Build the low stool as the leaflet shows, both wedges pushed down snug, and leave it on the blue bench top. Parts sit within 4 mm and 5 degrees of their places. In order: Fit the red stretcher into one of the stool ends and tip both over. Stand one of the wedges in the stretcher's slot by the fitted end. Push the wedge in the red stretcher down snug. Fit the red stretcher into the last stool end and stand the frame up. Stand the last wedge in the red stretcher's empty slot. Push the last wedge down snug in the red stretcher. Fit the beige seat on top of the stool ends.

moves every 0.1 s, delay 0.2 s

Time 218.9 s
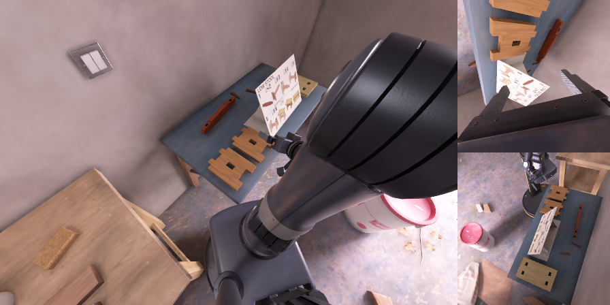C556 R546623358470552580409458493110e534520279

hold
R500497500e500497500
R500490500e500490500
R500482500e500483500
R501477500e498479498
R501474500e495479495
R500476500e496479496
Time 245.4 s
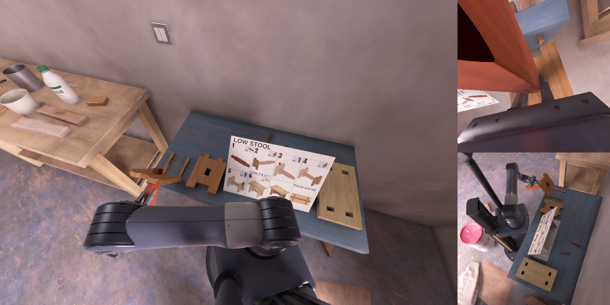C556 R416672323528509596404500528024e444594269

hold
hold
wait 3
R501498501501500500500
hold
R501499501
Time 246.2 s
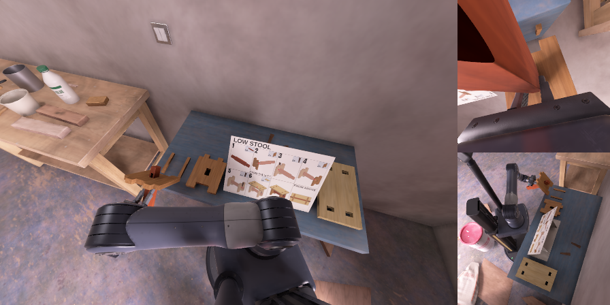C556 R416670323528504596404500528024e444594269

hold
hold
R503497506500502500500
R506495514500504499500
R510491526500507499500
R515489537499509499500
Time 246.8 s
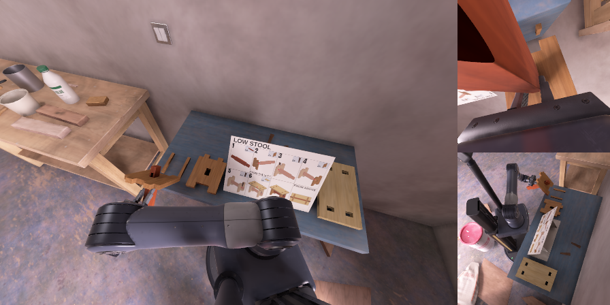C556 R417670325529504596404500529024e444594270

R520487544497510499500
R524487548496511500500
R527488549495511501500
R530489548494510502500
R532490546493509503500
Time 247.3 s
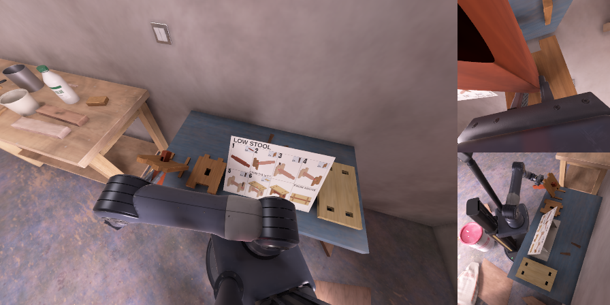C556 R426664347546509588411503546024e446587290

R534491544493509503500
R535493543494508503500
R536495543495508504500
R536496543496507504500
R536497542497506503500
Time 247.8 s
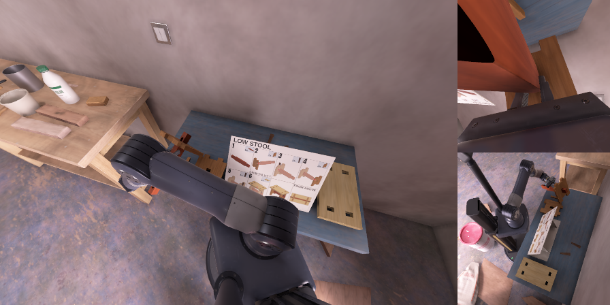C556 R444661372559523577420506560024e455577310

R537498542498506502500
R537499542499506502500
R539499542500505502500
R539499539500504502500
R541499538500503502500
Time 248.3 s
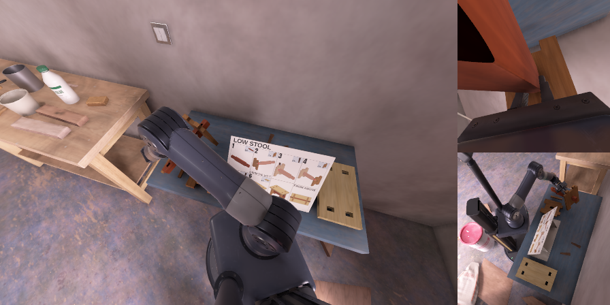C556 R463661396567531568428505569024e466574327

R541500537500502502500
R542502536501502502500
R541505534501501502500
R537509529501500502500
R531513523501500502500
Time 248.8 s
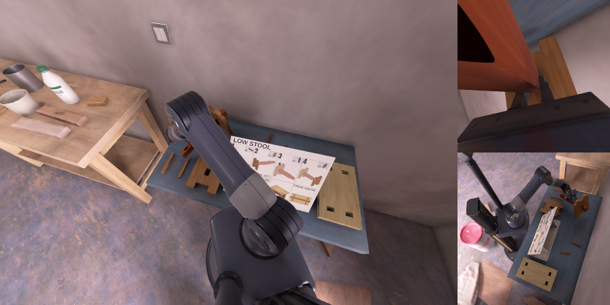C556 R485662417569534564431502572024e479575340

R521518515500500502500
R511519508499500502500
R505517503
R503511501499500501500
R501506500
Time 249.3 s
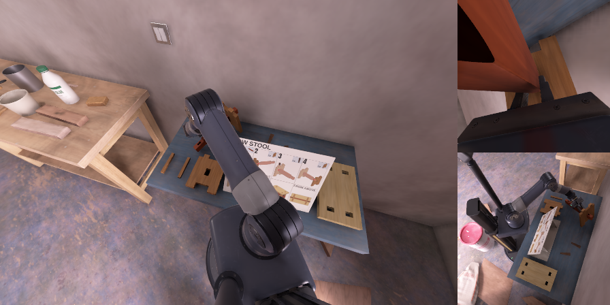C556 R497671427567537564431500573024e484581348

R501502500
hold
hold
hold
R501500499
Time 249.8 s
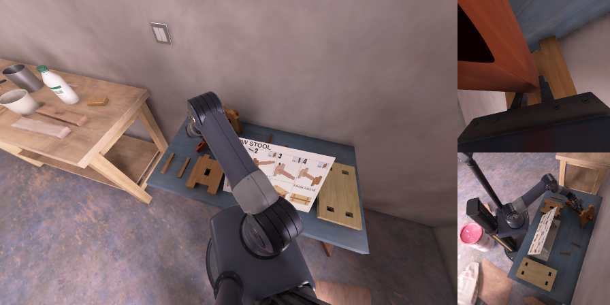C556 R498674427567538564431500573024e485582348

R502501499
R502502499
R502503499
R501498499500500500500
hold
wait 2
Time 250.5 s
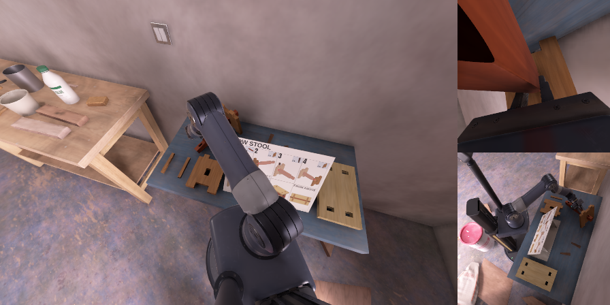C556 R498675427567537564431500572024e484583348

hold
hold
R502500500500501501522
hold
R502500499
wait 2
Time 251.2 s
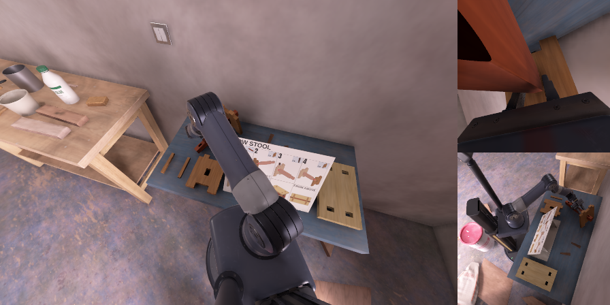C556 R498675427568538563432500573045e485583349

hold
R501499499500500500487
hold
hold
hold
R500498499
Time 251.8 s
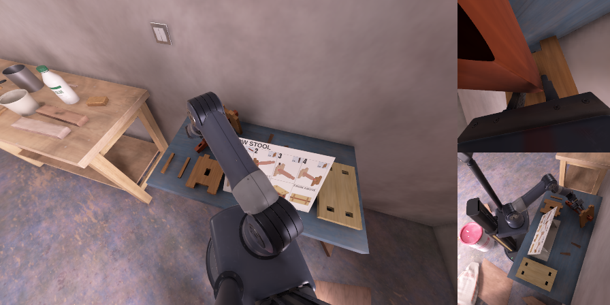C556 R498675427568538563432500573033e485583349

R498495497
R495491493
R492484487501501500500
R493477480503505500513
R501472469507511500500
R513469462512517501500
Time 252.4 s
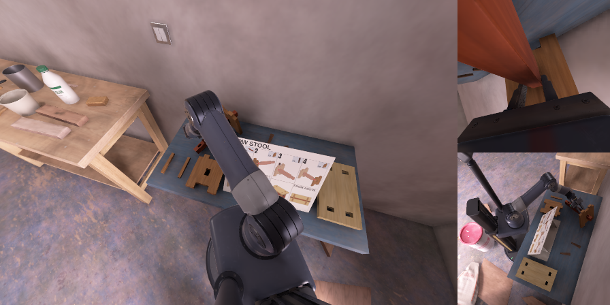C556 R495670423568537563433499574033e482577345

R528469461517522502500
R543471465520526504500
R554476475521525508500
R562484485520525512500
R566495494516524516500
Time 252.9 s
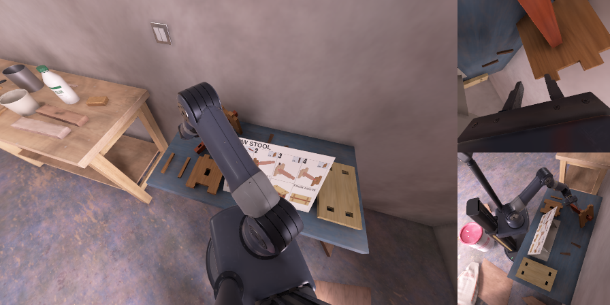C556 R508654405586527543464473589046e487566341

R566505499512524519500
R563514502509524522500
R559520504507525524500
R555524505505527524500
R551526505504528524500
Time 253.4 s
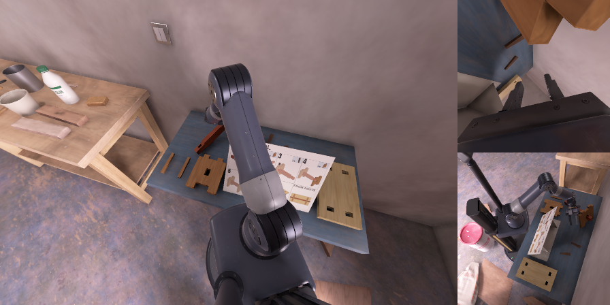C556 R543656404586550511520449584046e511559348

R547529502505529524500
R542530499506529523500
R538532496507529523500
R534531494509528523500
R532529492513527522500
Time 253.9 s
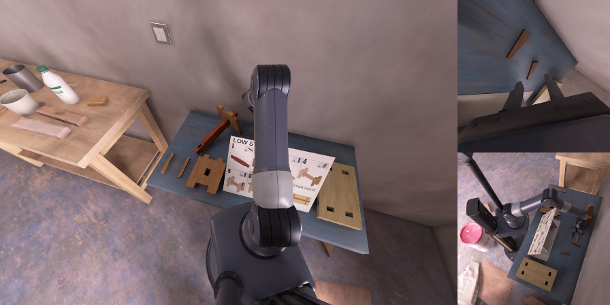C556 R568672405552583478578465551046e537566356

R531527492515526520500
R526523492515524517500
R522519493514521514500
R516513495511515510500
R510506497507509505500
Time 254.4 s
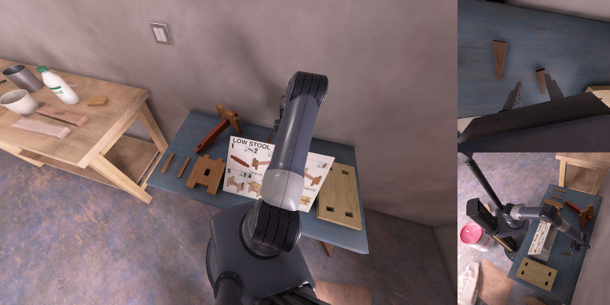C556 R584687402507599486600493501046e560569352

R503502498
hold
hold
R500499499
hold
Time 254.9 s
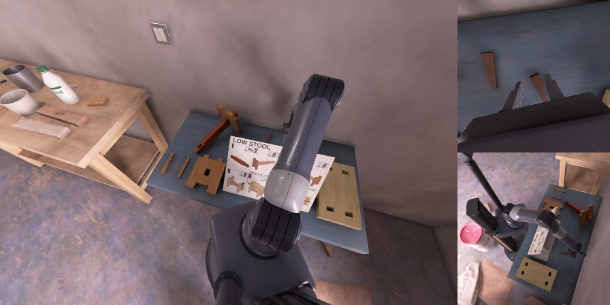C556 R588690401499600494599500490046e564569351

hold
R499499498500500501500
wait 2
R500504498
R500510498500499499500
R500516498
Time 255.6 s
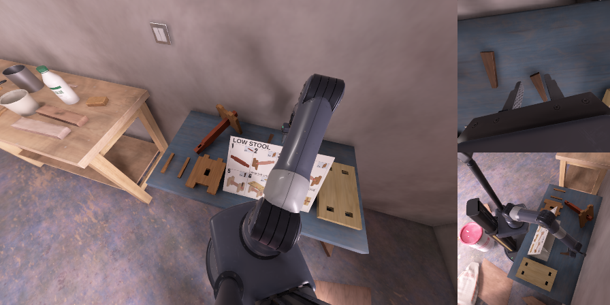C556 R588690401498600494599501490046e564569351

R500518498
R500515498
R500510499
R500504499501500499500
hold
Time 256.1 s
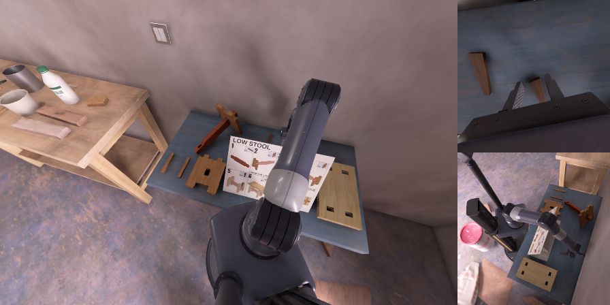C556 R588698400499600494600500490046e565575353

R499499499
R499499500500500500471
hold
hold
R500500499
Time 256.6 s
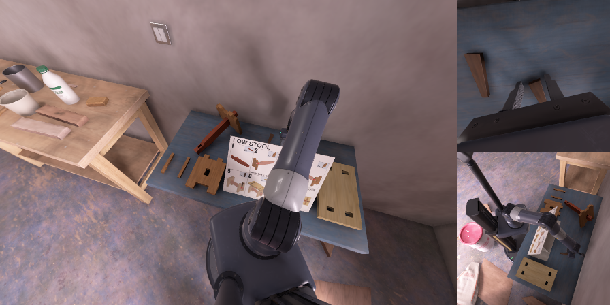C556 R588699400500600495600499490038e565575353

hold
hold
hold
R500500499500500500504
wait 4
R500496499
R498490500501499501500
R492483505504498503500
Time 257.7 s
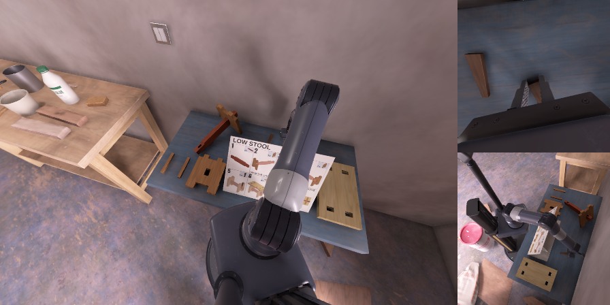C556 R588699400500600495600500490024e565574353

R483477510507495505500
R468475518513491509500
R455474526519487512500
R447473530523486512500
R445471530525486512500
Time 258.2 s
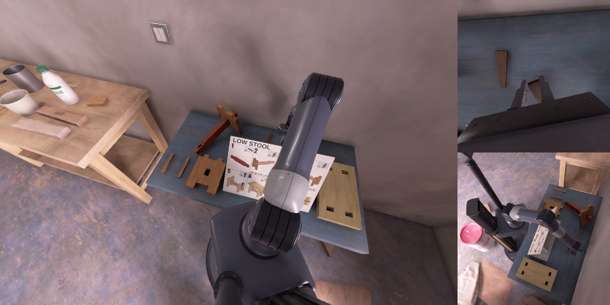C556 R577689406489599509599510501024e561565350

R444467529525486510500
R446464526525488509500
R446461524524489508500
R448459522523490506500
R448458521523491505500
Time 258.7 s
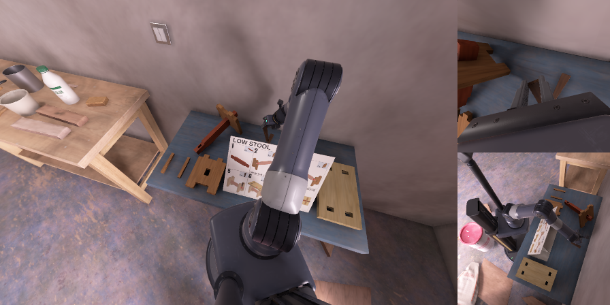C556 R548672421466583544592521533024e552555345

R448458520522492505500
R448460520521492505500
R448464520521493504500
R452471520519495504500
R456478519516496504500
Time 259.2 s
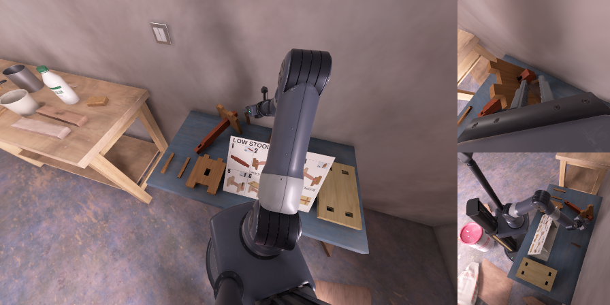C556 R522652432451559564584513552024e542550343

R468486514512498503500
R481493508508499502500
R492497503
hold
hold
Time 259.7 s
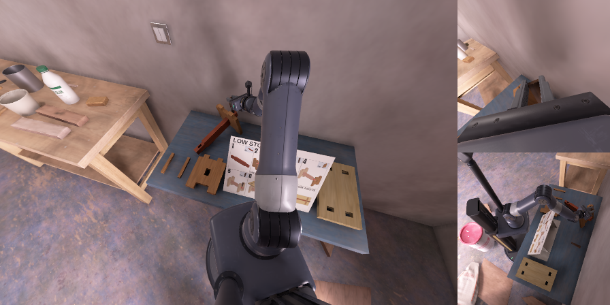C556 R502642440444538574580503559024e533552346

hold
hold
R498502499500498500500
R495504499501497500500
R494506499501496500500
R495506499500496500500
